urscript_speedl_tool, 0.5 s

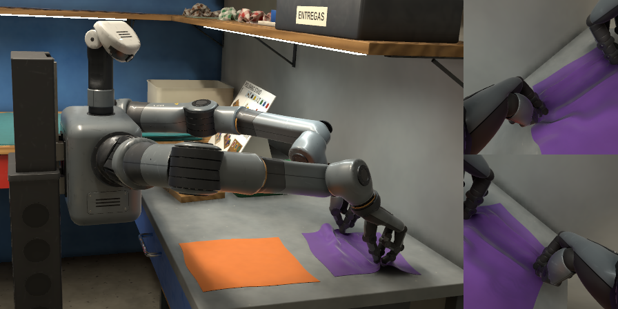R 354 522 1221, 0 100 1, 96 0 29, 0, tips 14 40 122, 23 46 123, 6 54 121, -14 43 56. L 300 521 1394, 0 100 0, -96 -1 -28, 0, tips 13 -52 119, 23 -47 124, 6 -62 121, -14 -43 56. Base. Camera 549, 1 24 97, 100 -5 0

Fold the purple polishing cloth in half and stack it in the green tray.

speedl(in_tool([0.003, 0.000, -0.014, 0.00, 0.00, 0.00]), a=5) # right
rq_move(254) # right
set_thumb([0.000, 0.000, 0.000]) # right
set_index([0.000, 0.000, 0.000]) # right
set_middle([0.000, 0.000, 0.000]) # right
set_ring([0.000, 0.000, 0.000]) # right
speedl(in_tool([0.001, 0.000, -0.014, 0.00, 0.00, 0.00]), a=5) # left
rq_move(255) # left
set_thumb([-0.009, 0.054, 0.029]) # left
set_index([0.004, -0.040, 0.018]) # left
set_middle([0.000, -0.003, 0.009]) # left
set_ring([0.000, 0.003, 0.021]) # left
set_base([0.000, 0.000, 0.000])
